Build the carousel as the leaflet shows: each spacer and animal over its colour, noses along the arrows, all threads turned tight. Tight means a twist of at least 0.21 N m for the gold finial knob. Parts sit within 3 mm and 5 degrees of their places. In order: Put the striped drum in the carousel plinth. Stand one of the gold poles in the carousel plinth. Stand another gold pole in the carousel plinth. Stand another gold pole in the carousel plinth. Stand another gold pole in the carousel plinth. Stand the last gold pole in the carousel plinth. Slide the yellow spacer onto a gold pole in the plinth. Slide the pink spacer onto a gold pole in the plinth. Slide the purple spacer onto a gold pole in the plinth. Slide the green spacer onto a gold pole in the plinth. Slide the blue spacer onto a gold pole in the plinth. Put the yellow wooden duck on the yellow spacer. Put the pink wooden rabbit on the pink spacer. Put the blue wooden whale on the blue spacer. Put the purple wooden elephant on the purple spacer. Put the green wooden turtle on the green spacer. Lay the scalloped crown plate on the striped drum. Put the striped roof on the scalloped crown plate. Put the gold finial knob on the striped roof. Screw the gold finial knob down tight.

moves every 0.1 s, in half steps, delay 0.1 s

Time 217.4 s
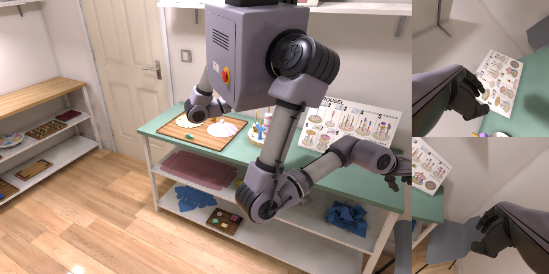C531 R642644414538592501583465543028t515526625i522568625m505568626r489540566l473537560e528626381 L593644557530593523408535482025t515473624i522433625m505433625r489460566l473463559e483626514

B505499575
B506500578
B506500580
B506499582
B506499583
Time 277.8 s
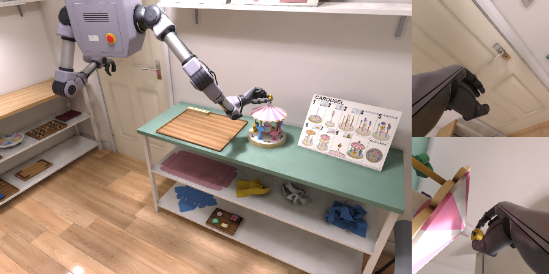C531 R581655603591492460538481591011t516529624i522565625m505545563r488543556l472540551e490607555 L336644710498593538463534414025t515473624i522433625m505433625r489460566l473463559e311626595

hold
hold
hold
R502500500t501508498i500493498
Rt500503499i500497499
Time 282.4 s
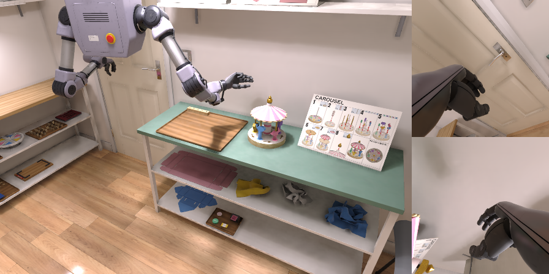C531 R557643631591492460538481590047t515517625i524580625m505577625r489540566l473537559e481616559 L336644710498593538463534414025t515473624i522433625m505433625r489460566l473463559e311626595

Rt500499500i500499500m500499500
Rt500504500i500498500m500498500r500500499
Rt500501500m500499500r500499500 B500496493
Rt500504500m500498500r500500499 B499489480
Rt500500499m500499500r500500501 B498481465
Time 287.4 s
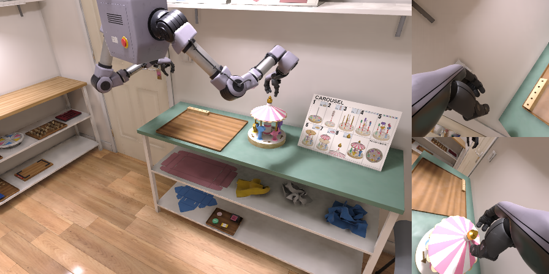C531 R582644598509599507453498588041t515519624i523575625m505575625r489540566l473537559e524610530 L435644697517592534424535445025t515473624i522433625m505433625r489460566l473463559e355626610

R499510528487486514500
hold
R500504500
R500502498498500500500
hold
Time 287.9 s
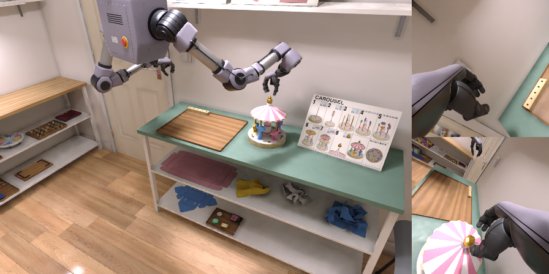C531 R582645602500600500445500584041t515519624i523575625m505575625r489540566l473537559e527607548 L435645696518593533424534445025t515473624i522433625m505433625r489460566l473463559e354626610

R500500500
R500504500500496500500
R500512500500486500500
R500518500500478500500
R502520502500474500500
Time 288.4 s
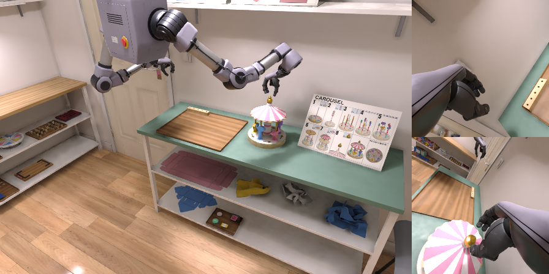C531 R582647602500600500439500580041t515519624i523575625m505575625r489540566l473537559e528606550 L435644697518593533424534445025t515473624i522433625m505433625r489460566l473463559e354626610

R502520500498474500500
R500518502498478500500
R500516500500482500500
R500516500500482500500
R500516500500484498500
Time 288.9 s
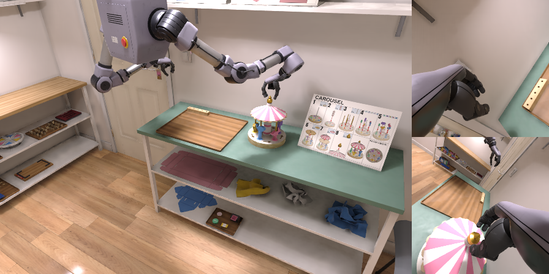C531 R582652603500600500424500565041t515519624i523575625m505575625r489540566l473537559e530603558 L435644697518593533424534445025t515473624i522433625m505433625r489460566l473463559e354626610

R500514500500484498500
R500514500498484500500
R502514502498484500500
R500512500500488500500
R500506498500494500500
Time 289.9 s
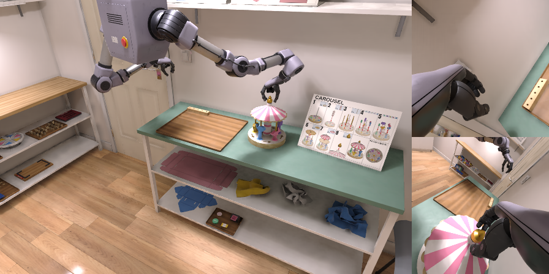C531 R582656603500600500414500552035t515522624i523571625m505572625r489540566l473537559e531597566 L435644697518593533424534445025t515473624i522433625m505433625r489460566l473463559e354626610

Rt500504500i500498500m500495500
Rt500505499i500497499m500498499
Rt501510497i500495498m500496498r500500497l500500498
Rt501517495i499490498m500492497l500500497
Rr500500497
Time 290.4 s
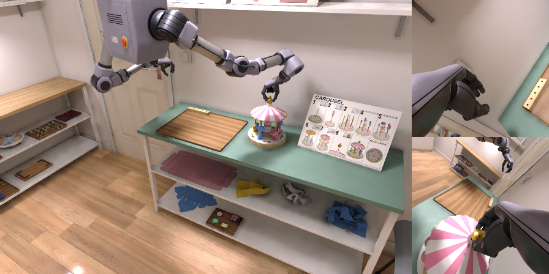C531 R582656603500600500414500552021t515530624i522566625m505565624r489540564l473537558e531597566 L435644697518593533424534445025t515473624i522433625m505433625r489460566l473463559e354626610

R500500500500524500500t501512497i499493499m500496499r500500497l500500497
R502500500500566498500t502509498i500494499m500498500
R500500500500594498500t502511497i499493498m500497499r500500497l500500498
R500500500502606500500t502512496i499492497m500495498r500501497l500501498
R500500500502612500500t501514496i499491497l500501498
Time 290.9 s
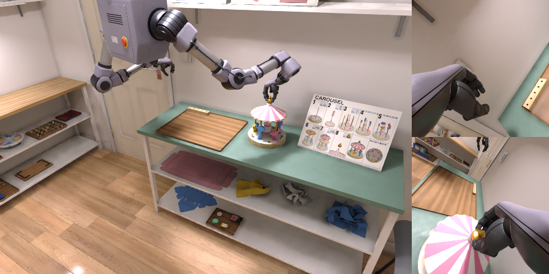C531 R582656602501600498451502587020t515530624i522566625m505564624r489540560l473537555e526608553 L435644696518593533424534445025t515473624i522433625m505433625r489460566l473463559e354626611

R500500500502614498500r500501497l500501498
R500500502502614498500r500501498l500501498
R500500502502612498500r500501498
R502500502502612498500
R502500502500612498500
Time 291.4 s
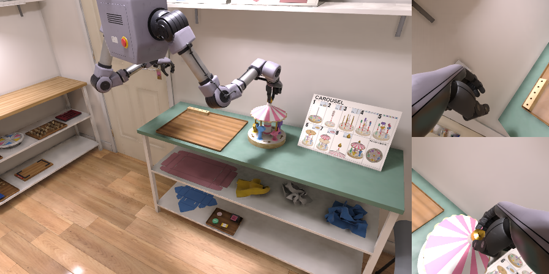C531 R582656602499600499551501586020t514530624i522565625m505563624r488542556l473539552e508622536 L435645696518593533424534445025t515473624i522433625m505433625r489460566l473463559e354626610

R502500502498612498500t503515496r500501500l500501499
R502500500498610498500
R502500500498610498500
R502500502496612498500
R504500502496608498500
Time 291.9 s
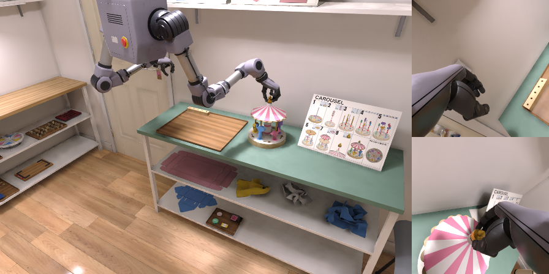C531 R582656603499600501600501499020t515529624i522565625m505563624r488543556l472540551e493628555 L435644697518593534424534445025t515473624i522433625m505433625r489460566l473463559e354626610

R504500500496610500500
R502500500498610500500
R502500500496610500500
R502498500496588500500
R502498500496546500500
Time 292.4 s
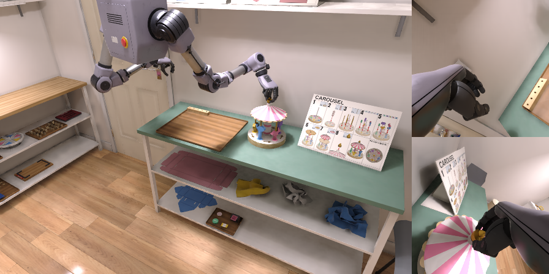C531 R582656603500600501552500415020t514529624i522564625m505563624r488543556l472540551e500619577 L435644697518593534424535445025t515473624i522433625m505433625r489460566l473463559e354626610

R502498498
hold
hold
R502500498500498502500t502509497i500496499m500498499
R502500498500496502500t500501500i500499500m500499500
R502500500498490500500t500499500i500501500m500501500
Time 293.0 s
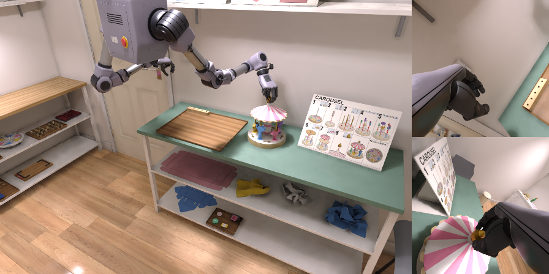C531 R582656603501600500541500409020t514529624i522564625m505563624r488543556l472540551e503615580 L435644697518593533424534445025t515473624i522433625m505433625r489460566l473463559e354626610

R500500500498480500500
R500500500500446502500t501500500i500501500m500502500
R500502500500412502500i500501500
R498502498500396500500t500496500i500505500m500505500
R500500498500392500500t500494499i501506500m500506500r500498504l500499504
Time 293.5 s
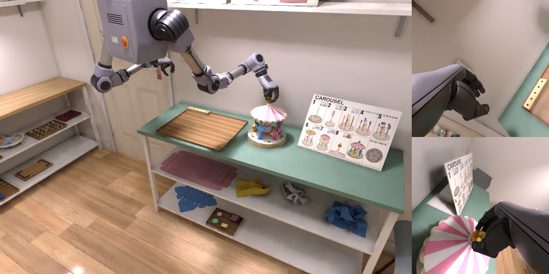C531 R582656603500600500573500432024t515527624i522566625m505565624r488543556l472540551e497621574 L435644697518593533424534445025t515473624i522433625m505433625r489460566l473463559e354626610

R500500498500390500500t500493500m500505501r500499505l501498505
R500500500500390500500t500497500m500503501r500499505l501498506
R500500500502390500500r500499505l500499505
R502498500502392502500t500501500r500499504
R502498498502392502500r500499504l500500502
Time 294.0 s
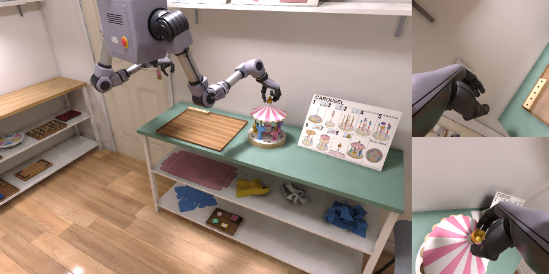C531 R582657603500600499596500527036t515520624i523572625m505571625r488541562l473538557e494629552 L435644697518593533424534445025t515473624i522433625m505433625r489460566l473463559e354626611

R500500500502390502500l500500501
R500500500502392502500l500500501
R502498500502392502500
R502498498502392504500
R500498498502390504500t500501500m500499500
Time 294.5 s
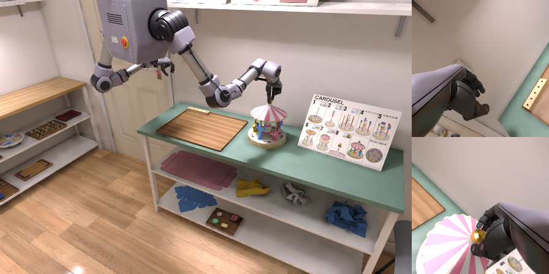C531 R582657603501600498527501596036t515521624i523572625m505572625r489540566l473538559e511621536 L435644696518593533424534445025t515473624i522433625m505433625r489460566l473463559e354626610

R502496500502390504500t500505500i500496500m500495500
R502498500500392502500
R500498502500394502500
R498498502500398504500t500501500i500501500m500499500
R498494502498434504500t501506499i500498500m500497499r500500499l500500499
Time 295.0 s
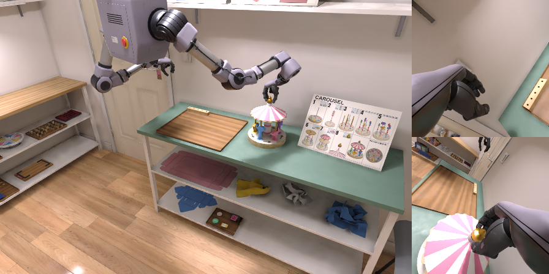C531 R583657602502600500433501574028t515526624i522569625m505567625r489540566l473538560e527606555 L435644697518593534424535445025t515473624i522433625m505433625r489460566l473463559e354626610

R496494500498474502500t501512497i500494499m500495498r500500497l500500497
Rt502516495i499492498m500492497
R498500500t501512497m500494498r500500497
Rt502513497m500494498r500500497l500500498
R498500500498504502500i500494499m500493498l500500498
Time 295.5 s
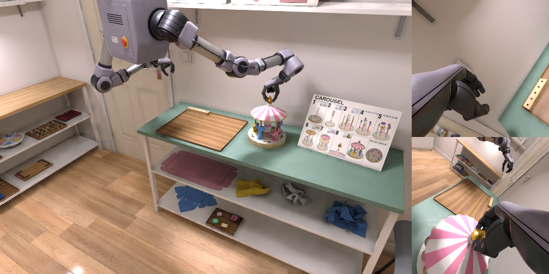C531 R582656603501600500414501552021t514530623i522566624m505565624r489541563l473538557e531598565 L435644697518593533424534445025t515473624i522433625m505433625r489460566l473463559e354626610

R500500500498538500500t502514496r500500497l500500498
R500500500500578500500t503515496r500501497l500500498
R498500498502598500500t502515496i499492499m500493498l500501498
R498500500502602500500r500501497l500501498
R498502500502602500500
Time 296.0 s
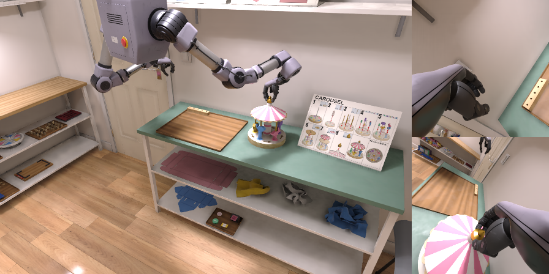C531 R583656602501600499447501585020t515530624i522566625m505564625r488541558l473538554e526609551 L435644696518593533424534445025t515473624i522433625m505433625r489460566l473463559e354626611

R498502500502600500500
R498502502502602498500r500501499l500501499
R500502502502602498500
R500502502502600498500
R500502502500602498500
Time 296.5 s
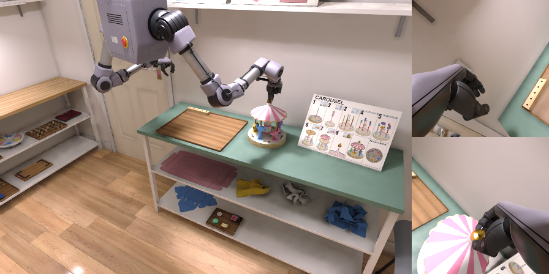C531 R582656602500600499539501592020t515529624i522565626m505563625r488543556l472539552e509621535 L435645696518593533424534445025t515473624i522433625m505433625r489460566l473463559e354626610

R500502502500604498500
R502502502500600498500
R502502502498602498500
R502502502498602500500
R502502502498604500500
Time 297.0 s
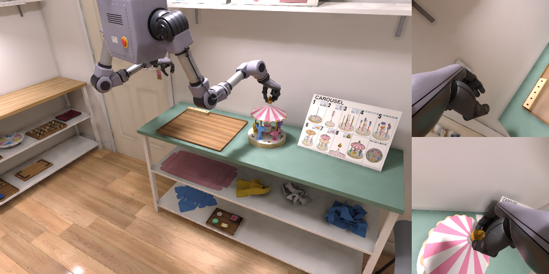C531 R582656602500600501597500523020t515529624i522565625m505563625r488543556l472540552e493629552 L435645697518593534424534445025t515473624i522433625m505433625r489460566l473463559e354626610

R502502502496602498500
R502502502496602498500
R502502502498602500500
R502502500498602500500
R502502500498596500500
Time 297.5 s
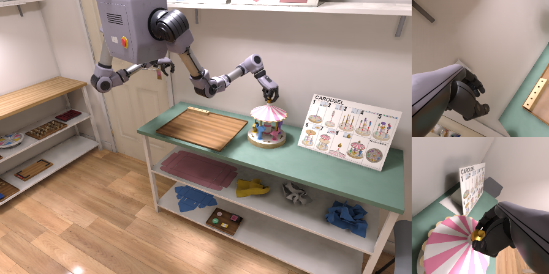C531 R582656603500600501575501433020t514529624i522564625m505563625r488543556l472540552e496622573 L435644697518593534424534445025t515473624i522433625m505433625r489460566l473463559e354626610

R502500500498564500500
hold
hold
hold
Rt503514496i500496498m500495498l500501499
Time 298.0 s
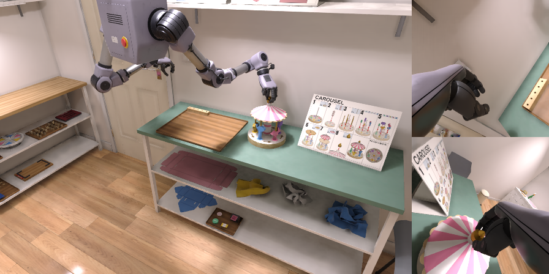C531 R582656603501600500537500407020t514529624i522565625m505563625r488543556l472540552e504614581 L435644697518593533424534445025t515473624i522433625m505433625r489460566l473463559e354626610

R502502500498496502500t501505499i500498500m500498500
R502500500498492500500t500499500i500501500m500501500l500499500
R500500498500482500500l500499501
R500502500500446500500t500499500i500501500
R502502500500408500500i500501500m500501500
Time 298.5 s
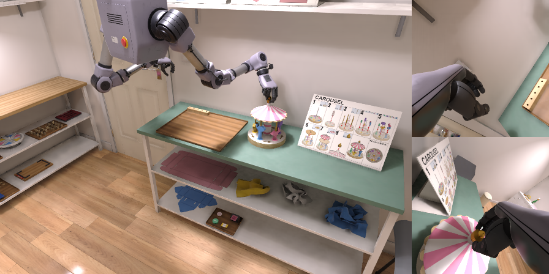C531 R582656603500600500548500412024t514527624i522566625m505565625r488543556l472539552e503615580 L435644697518593533424534445025t515473624i522433625m505433625r489460566l473463559e354626610

R498502498500394502500t500498500i500503500m500503500
R500500498500390500500t500495500i501506500m500507500r500499502l500499502
R500500500500388500500t501495500r500499505l500499504
R500500498500388500500i500503500r500499505l500499505
R502498500502392500500r500499505l500499505
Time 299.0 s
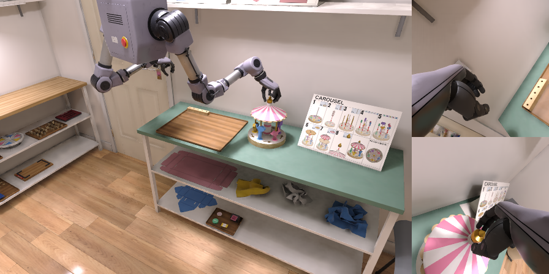C531 R582657603499600499600501493035t514522624i523572626m505571625r488542559l473538555e492627562 L435644696518593533424534445025t515473624i522433625m505433625r489460566l473463559e354626611

R502498500502390500500r500499505
R500500500502388500500r500499505l500500502
R500500500502390502500l500500501
R502498500502388502500
R502496500504390502500
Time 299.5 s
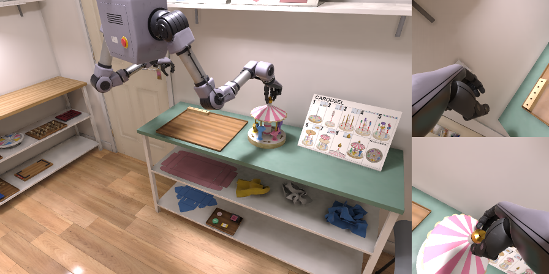C531 R582657603501600498557501582036t515522624i523572626m505572625r489540566l473538559e502625539 L435644696518593533424534445025t515473624i522433625m505433625r489460566l473463559e354626611

R502498498502390504500
R502498498502392504500t500502500i500498500m500499500
R502498500502390502500t500505500i499495500m500495500
R502498500500392502500
R500498502500392504500t500501500i500499500m500498500
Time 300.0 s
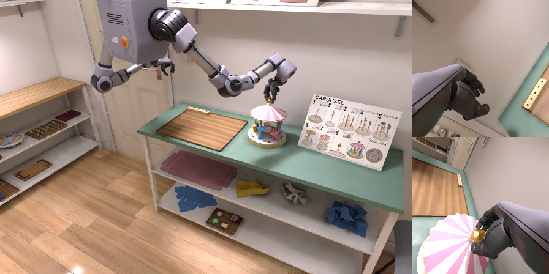C531 R582657602502600499459501591030t515524624i522569626m505569625r489540566l473538559e522613544 L435644696518593533424535445025t515473624i522433625m505433625r489460566l473463559e354626610

R500496502500398504500t500505499i500497499m500498499
R498494502500432502500t501510498i499493499m500496499r500500497l500500498
R496496500498474502500t501515496i499491498m500494498
Rt501509498i499493499m500497499r500500497l500500497
Rm500497499r500500497
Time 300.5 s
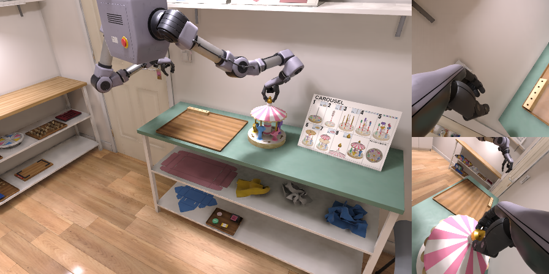C531 R582657603500600500414500552021t514530624i522566625m505565624r489540563l473538557e531598565 L435644697518593533424534445025t515473624i522433625m505433625r489460566l473463559e354626610

Rt502512497i499492498m500495499l500500498
R500500500500504500500t502514496r500500497l500500498
R500500500500538500500t502515496i499491498m500494499r500500497l500500498
R500500498498578500500t502516496m500494498l500501498
R500500498500596500500i499490497r500501497l500501498
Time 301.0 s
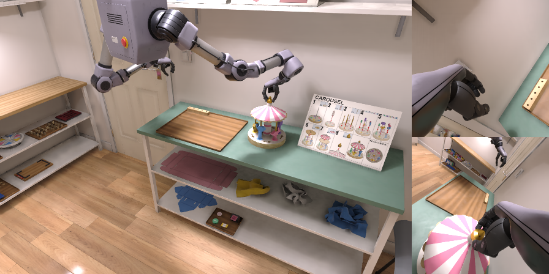C531 R582657603500600499426501568020t514530624i522566626m505564625r489540559l473538554e530601562 L435644697518593533424534445025t515473624i522433625m505433625r489460566l473463559e354626610

R500500500502600500500l500501498
R500500500502600498500
R500500500502602498500t503516495r500501499l500501498
R500500502502602498500
R500500502502602498500
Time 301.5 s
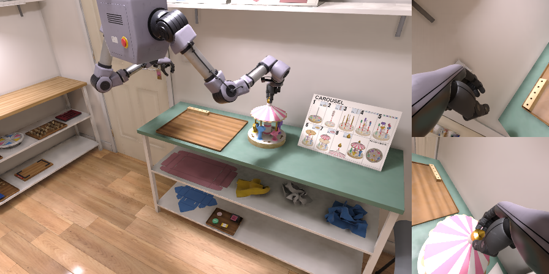C531 R582657602500600499511501599020t514530624i522565625m505564625r488542556l472539551e516617537 L435644696518593533424534445025t515473624i522433625m505433625r489460566l473463559e354626611

R500500502500602498500
R500500502500600498500
R500500502500602498500
R502500502500602498500
R502500502498602498500
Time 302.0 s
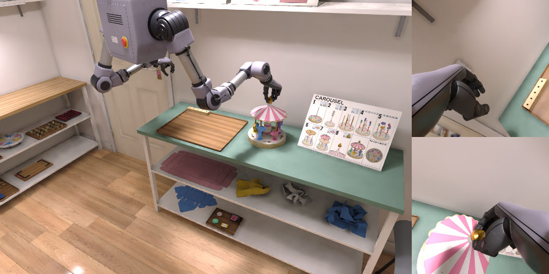C531 R582657602500600500587500549020t514530624i522565625m505564624r488542556l472540551e498627543 L435644696518593533424534445025t515473624i522433625m505433625r489460566l473463559e354626610

R502500502498602500500
R502500502498600500500
R502500502496602500500
R502500502496602500500
R502500502498602500500
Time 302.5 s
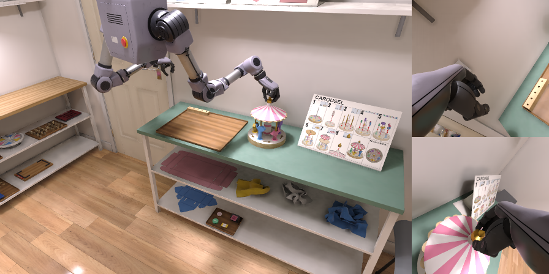C531 R582657603500600501590501457020t514529624i522565625m505564624r488542556l472540551e493626565 L435644697518593534424534445025t515473624i522433625m505433625r489460566l473463559e354626610

R502500500498600500500
R500500500496596500500
R500498500496564502500
R500498500498524502500
hold
